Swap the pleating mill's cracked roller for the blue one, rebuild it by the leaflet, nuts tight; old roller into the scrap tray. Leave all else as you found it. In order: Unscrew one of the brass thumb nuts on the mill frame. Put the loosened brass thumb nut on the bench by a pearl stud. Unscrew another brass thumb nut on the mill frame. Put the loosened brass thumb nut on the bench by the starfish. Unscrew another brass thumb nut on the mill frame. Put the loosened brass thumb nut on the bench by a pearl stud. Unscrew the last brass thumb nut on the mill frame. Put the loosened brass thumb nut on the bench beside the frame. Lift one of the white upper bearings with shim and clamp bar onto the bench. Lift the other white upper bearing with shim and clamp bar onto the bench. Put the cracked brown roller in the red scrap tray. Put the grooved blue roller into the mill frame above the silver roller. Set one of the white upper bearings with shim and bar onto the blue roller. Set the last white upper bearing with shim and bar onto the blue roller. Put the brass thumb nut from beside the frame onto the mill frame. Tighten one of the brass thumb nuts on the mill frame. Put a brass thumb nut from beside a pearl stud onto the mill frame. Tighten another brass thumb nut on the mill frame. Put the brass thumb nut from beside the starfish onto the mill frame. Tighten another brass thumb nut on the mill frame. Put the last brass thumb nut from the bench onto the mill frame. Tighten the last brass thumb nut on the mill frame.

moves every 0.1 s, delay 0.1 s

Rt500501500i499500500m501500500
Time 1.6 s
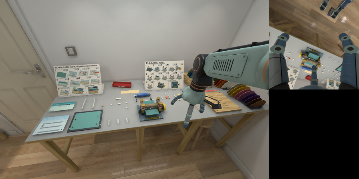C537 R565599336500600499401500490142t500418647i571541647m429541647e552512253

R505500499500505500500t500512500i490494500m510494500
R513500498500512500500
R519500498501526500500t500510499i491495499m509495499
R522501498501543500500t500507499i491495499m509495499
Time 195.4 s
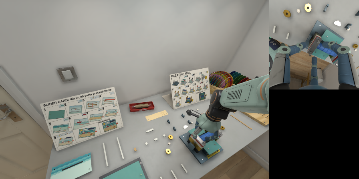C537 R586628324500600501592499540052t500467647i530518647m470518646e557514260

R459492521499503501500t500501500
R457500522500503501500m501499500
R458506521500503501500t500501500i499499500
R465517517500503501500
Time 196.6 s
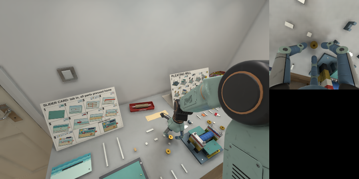C537 R560656337500600500594500533046t500469647i527515646m473516647e554525283

hold
hold
hold
R501506500500497500500t500512500i490495500m510494500
R501512499500493500500
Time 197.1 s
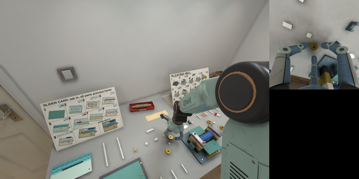C537 R560657337500600500594500533046t500469647i527515646m473516647e554526284

R500514499500491500500t500512500i490494500m511494500
R500513499500492500500t500505500i496497500m505497500
R500508500500495500500t500501500i496497500m504497500
Rt500506497i493496497m507496496
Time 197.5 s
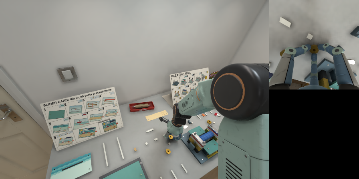C537 R560663337499600500590500544024t500481647i518510647m483510647e555528288

Rt500512494i486492492m514492492
Rt500517492i481489488m519489488
Rt500516492
Ri482490490
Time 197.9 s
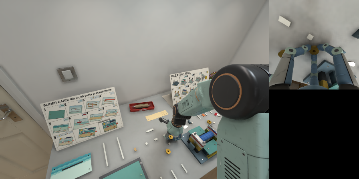C537 R560663337499600500589500545021t500482646i516510646m484510646e555529288

R500499500
R500497500
R500491500
R500483500
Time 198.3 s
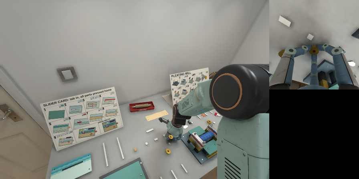C537 R560662337499600500589500545021t500482646i516510646m484510646e555528287

R501472500
R501462500
R500454500
R500450499500499499500
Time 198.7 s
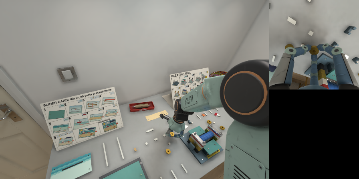C537 R560651337499600500589500545021t500482646i516510646m484510646e554523280

R503454497499491499500
R507461496499480500500
R511472494499466500500
R514482491500454500500
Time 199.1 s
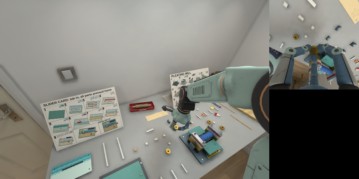C537 R562630336500600500578500563021t500482646i516510646m484510646e554516265

R517488489500447499500
R518493488500446499500
R519497488499446499500
R520499488499447499500
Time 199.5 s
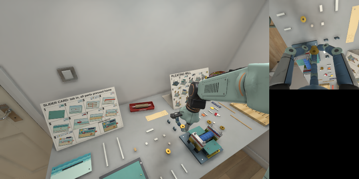C537 R568626331500600501521499598021t500482646i516510646m484510646e554514260

R520500487500446499500
R520500487500446499500
R520500487500446499500i483489490m517488490
R520500487499446499500
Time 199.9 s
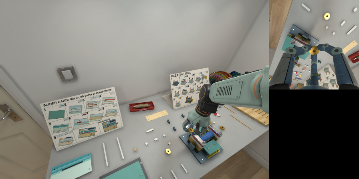C537 R577625326500600501445499584021t500482646i516510646m484510646e555513257

R519500487499447499500
R519501488500447499500
R520503488500447499500
R519505487500450499500
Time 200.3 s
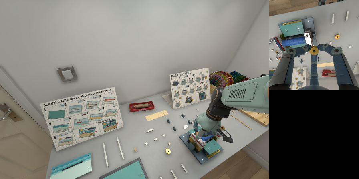C537 R586626320499600500402499518021t500482646i516509646m484509646e555513256

R515508490500464499500
R510510493500481499500
R505508497499492499500
hold
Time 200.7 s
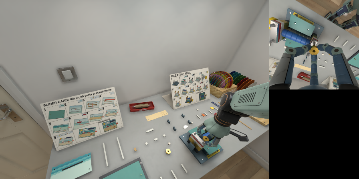C537 R592629316500600500407500464021t500482646i516509646m484509646e557513257

R500500500500500500500
hold
hold
R500502500
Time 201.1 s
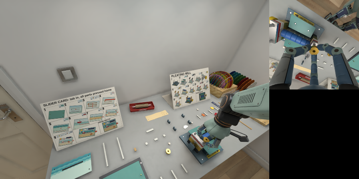C537 R592630316500600500407500463021t500482646i516509646m484509646e557513257

R500504500
R500506500
R500507500
R500507500
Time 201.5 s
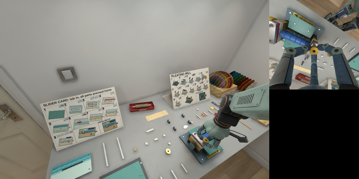C537 R593631316500600500407500463021t500482646i516509646m484509646e557514258

R500508500
R500508500
R500506500
R500503500
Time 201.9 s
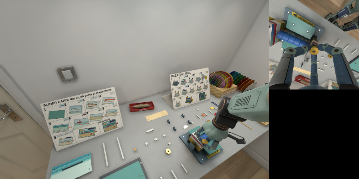C537 R593635316500600500407500463021t500482646i516509646m484509646e558514260

hold
hold
R500502500500509500500
R500502500500521500500
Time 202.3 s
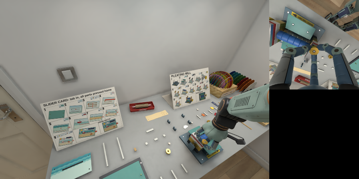C537 R593635316500600500406500465021t500482646i516509646m484509646e558514260

R500502500500535500500
R500502501500546500500
R500502501500551501500
R500502500500552501500
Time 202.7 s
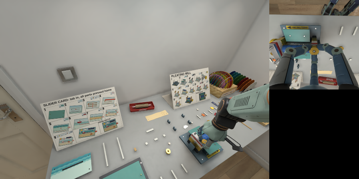C537 R593635316500600500402500519021t500482646i517509646m484510646e558514260

R500502500500553500500t500515493i482491490
R500502501500552500500
R500502501500552501500
R500502500500553501500
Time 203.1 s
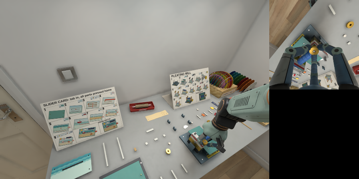C537 R593635316500600500452500588021t500482646i516509646m484509646e559515261

R500501500500553500500
R500501500500552500500
R501502500500552500500
R501502500500552500500
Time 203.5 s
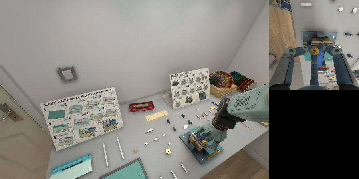C537 R593635316500600500527500596021t500482646i517510646m484510646e559514261

R500501500501552500500
R500501500501552501500
R501501500500552501500
R501501500500551500500
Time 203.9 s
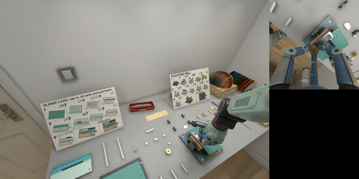C537 R592635316500600500582500558021t500482646i516510646m484510646e558514260

R500501500500552500500
R500501500500552500500
R501501500500553500500
R500501500500553500500
